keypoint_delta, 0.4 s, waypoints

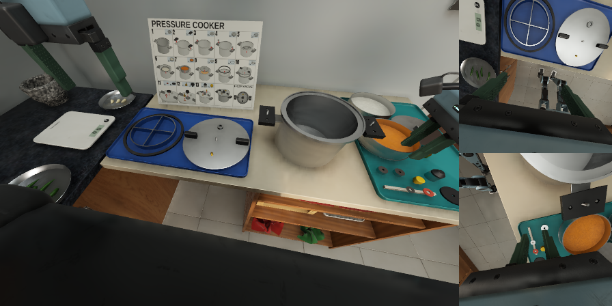R 424 276 220, 0 100 1, 17 -1 99, 28. L -247 151 268, 0 100 0, 98 0 -18, 110. Base. Camera 421, 0 80 60, 100 0 0

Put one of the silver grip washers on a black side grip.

R588587455499499501500499501 L500500500500501500500501500 B500500500
